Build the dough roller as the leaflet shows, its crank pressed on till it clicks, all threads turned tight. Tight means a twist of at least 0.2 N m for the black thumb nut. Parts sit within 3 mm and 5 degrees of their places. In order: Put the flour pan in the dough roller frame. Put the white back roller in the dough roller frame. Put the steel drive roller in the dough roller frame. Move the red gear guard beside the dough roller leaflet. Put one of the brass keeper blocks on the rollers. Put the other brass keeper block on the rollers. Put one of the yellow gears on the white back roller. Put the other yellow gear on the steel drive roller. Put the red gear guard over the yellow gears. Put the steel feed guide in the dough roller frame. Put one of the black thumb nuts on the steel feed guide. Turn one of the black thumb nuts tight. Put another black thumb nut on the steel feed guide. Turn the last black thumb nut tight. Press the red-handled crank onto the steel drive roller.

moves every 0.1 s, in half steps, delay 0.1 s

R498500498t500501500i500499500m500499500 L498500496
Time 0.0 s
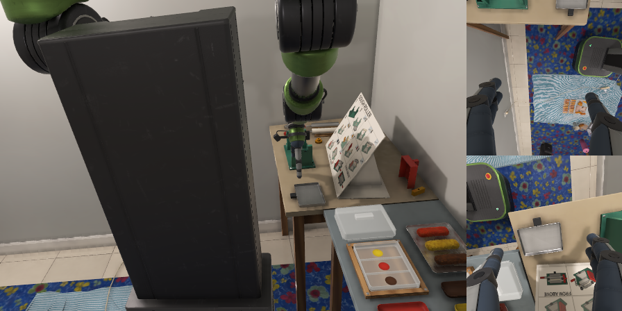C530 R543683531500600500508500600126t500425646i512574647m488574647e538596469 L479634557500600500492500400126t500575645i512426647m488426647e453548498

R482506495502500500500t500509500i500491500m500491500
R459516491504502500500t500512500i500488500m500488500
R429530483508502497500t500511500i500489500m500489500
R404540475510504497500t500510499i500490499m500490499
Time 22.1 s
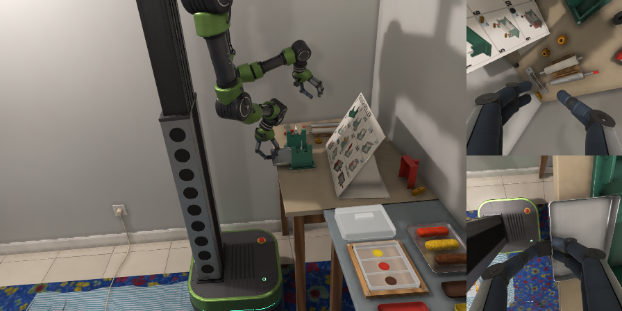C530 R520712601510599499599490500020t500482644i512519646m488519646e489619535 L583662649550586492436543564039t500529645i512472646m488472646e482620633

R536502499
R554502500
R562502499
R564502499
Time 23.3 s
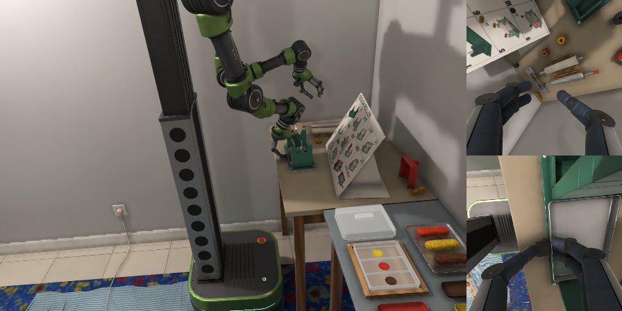C530 R538713600510600499600490500020t500482645i512519646m488519646e500616543 L583662649550586492436543564039t500529645i512472646m488472646e482620633

hold
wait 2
Rt500519493i500483494m500483494
Rt500501500i500500501m500500501
Rt500499500i500502500m500501500
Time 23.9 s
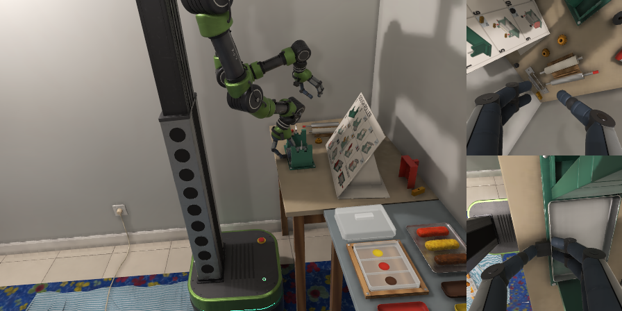C530 R538713600510600499600490500021t500481645i512519646m488519646e500616544 L583662649550586492436543564039t500529645i512472646m488472646e482620633

Rt500498500i500503500m500503500
Rt500498499i500504499m500504499
Rt500498499i500504500m500504500
hold
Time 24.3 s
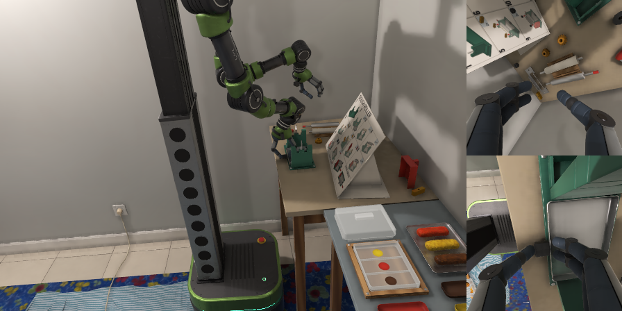C530 R539712600510599499599490500028t500477645i512522646m488521646e500616544 L583662649550586492436543564039t500529645i512472646m488472646e482620633

hold
Rt500499500
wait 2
R496476500500502500500 L504518500504512506500t500503500i500498500m500498500
R490450499i500501500m500501500 L512540501511526513500
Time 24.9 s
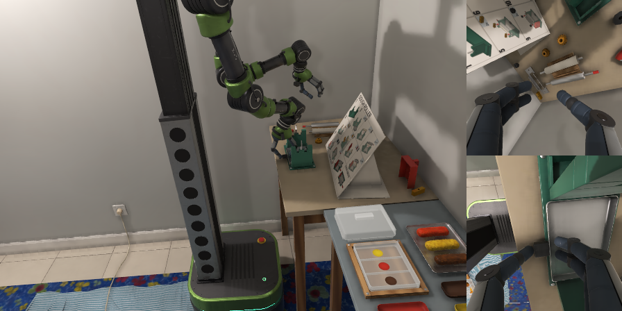C530 R539712600510599499599490500032t500475645i512524646m488524646e500616544 L583662649550586492436543564039t500529645i512472646m488472646e482620633

R477418488501496492500t500499500 L522566504520544523500i500498500m500498500
R464402469503488484500t500498500m500502500 L529584506524556528500
R454396443506480471500t500499501 L533596506528564532500
R454398417507472465500t500499501 L533600506529568534500
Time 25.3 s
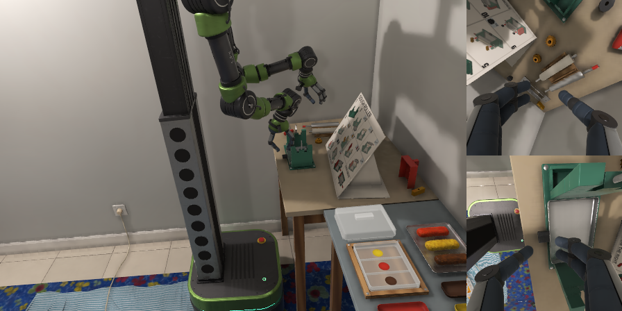C530 R536700598515599500599485502034t500474645i512525646m488525646e494618537 L587672650537592491449529581044t500531645i512470646m488470646e487620633

R472418390507464465500i500501500 L534602503531570534500
R499440372506458467500 L534602503531570534500
R530466361502454474500 L534600503528568532500
R550486360500450478500 L532594504526562530500
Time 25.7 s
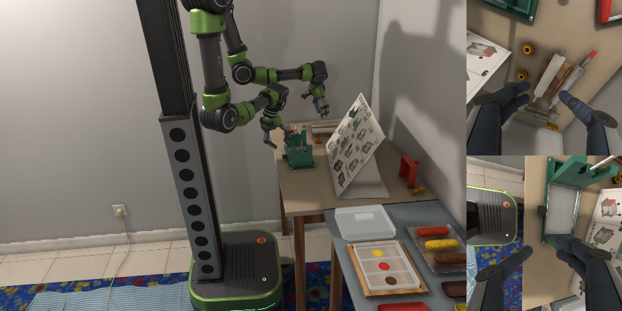C530 R533687582532594509592467520036t500473646i512526646m488526646e477620517 L592688651516599496481507598044t500531645i512470646m488470646e499619633

R560500361499450484500 L524580504522552526500
R562510361497450486500 L518560503517540519500
R558514361493452488500 L510538501511524511500
R552518366493454490500
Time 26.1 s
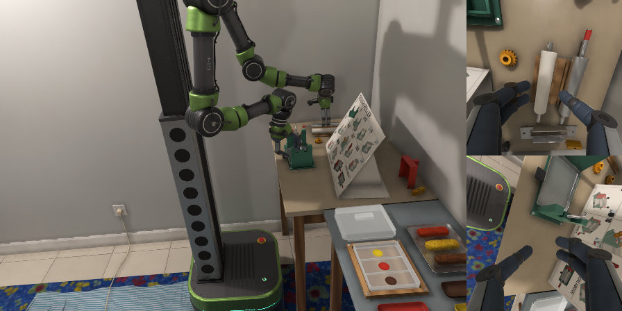C530 R543686560536591519580459543036t500473646i512526646m488526646e465618511 L596701651502600505509495599044t500531645i512470646m488470646e512616632

R539516383492460495500 L500506500502504502500
R527516408492470497500
R514512441494480498500
L498502500
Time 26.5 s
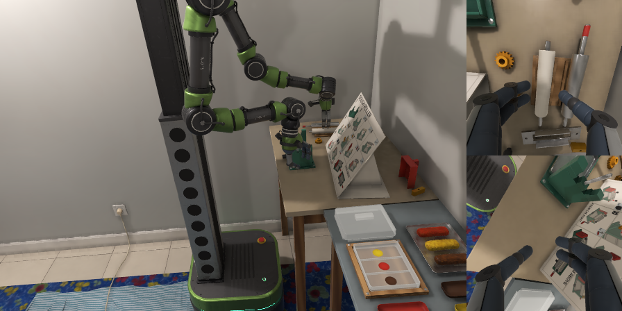C530 R549688543534591524568458560036t500473646i512526646m488526646e460618516 L596702651501600507512493599044t500531645i512470646m488470646e514615632

hold
hold
hold
hold
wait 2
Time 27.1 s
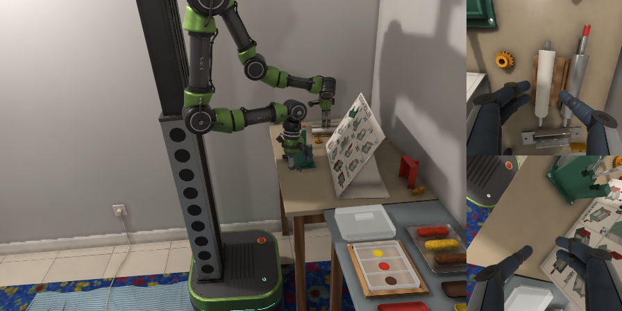C530 R549689540534591524566459563036t500473646i512526646m488526646e460618517 L596702651501600507512493599044t500531645i512470646m488470646e514615632

R500502502 L498502500
hold
hold
L498502500
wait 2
L494518500
L490534503
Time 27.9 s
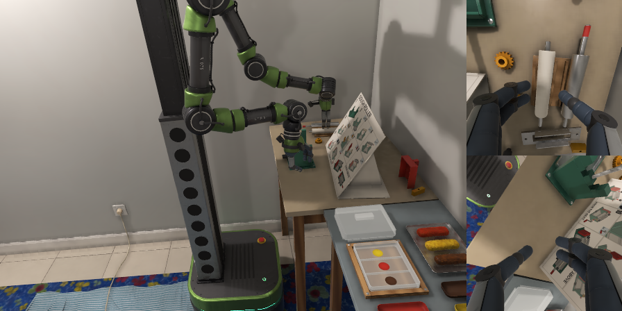C530 R550689541534591524566459563036t500473646i512526646m488526646e460618517 L596702651501600507512493599044t500531645i512470646m488470646e514615632

L490544503
L494544502
L498540502
L498536502
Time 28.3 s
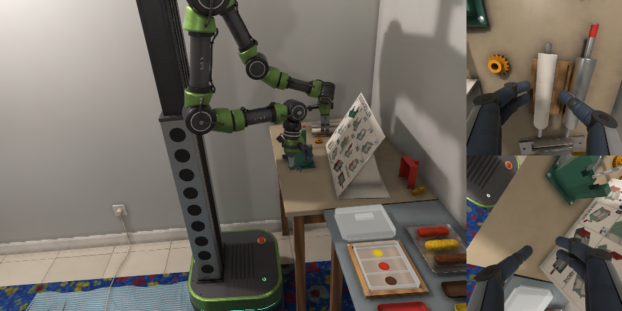C530 R550689541534591524566459563036t500473646i512526646m488526646e460618517 L595709652501600507512493599044t500531645i512470646m488470646e516614632

L498524502
hold
hold
hold
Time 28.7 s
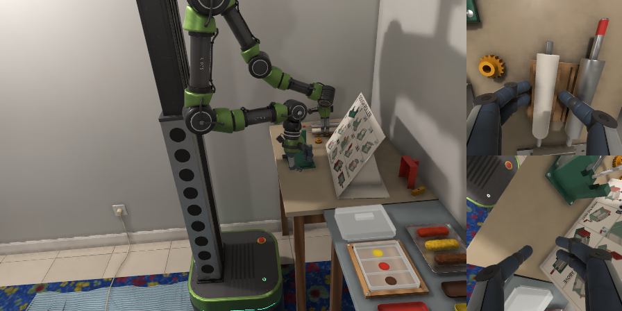C530 R550689541534591524566459563036t500473646i512526646m488526646e460618517 L595712652501600507512493599044t500531645i512470646m488470646e519613632

hold
Lt500496500i500505500m500505500
hold
Lt500496500
Lt500496500i500504500m500504500
Lt500496500i500504500m500504500
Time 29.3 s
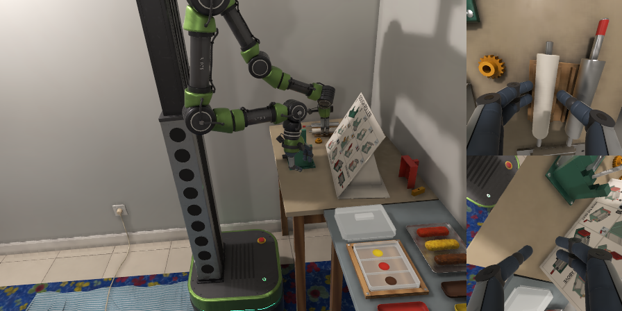C530 R550689541534591524566459563036t500473646i512526646m488526646e460618517 L595712652501600507512493599036t500528645i512475646m488475646e519613632

Lt500496500i500504500m500504500
Lt500496500i500499500m500499500
Lt500496500
Lt500498499i500503499m500503499
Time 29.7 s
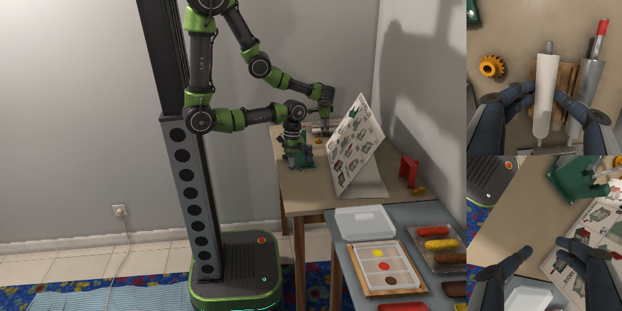C530 R550689540534591524566459563036t500473646i512526646m488526646e460618517 L595712652501600507512493599029t500523645i512477647m488477647e519613632

Lt500497499i500506499m500506499
Lt500497499
Lt500496499
Lt500495498i500505499m500505499
Lt500493498i500505499m500505499
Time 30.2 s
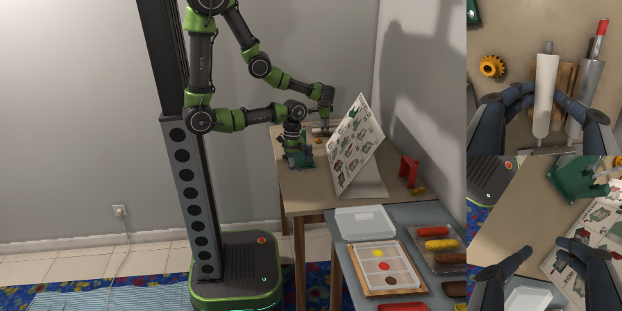C530 R550689540534591524566459563036t500473646i512526646m488526646e460618517 L595712652501600507512493599027t500522645i512478646m488478646e518613632

Lt500493498i500506499m500506499
Lt500492498
Lt500491497i500507498m500507498
Li500508498m500508498
L498502500t500490497i500509498m500509498
L498490500
L498476500t500488496i500510497m500510497
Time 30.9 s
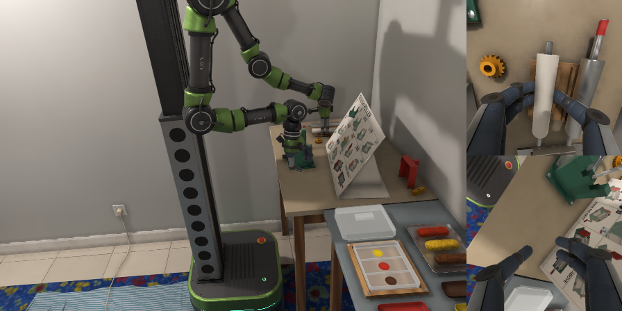C530 R550689541534591524566459563036t500473646i512526646m488526646e460618517 L595712652501600506512494599025t500521644i512479646m488479646e518613632

L500460500
R498500500 L500452500t500486495i500512496m500512496
L500462500
L498478500t500484495i500513496m500513496
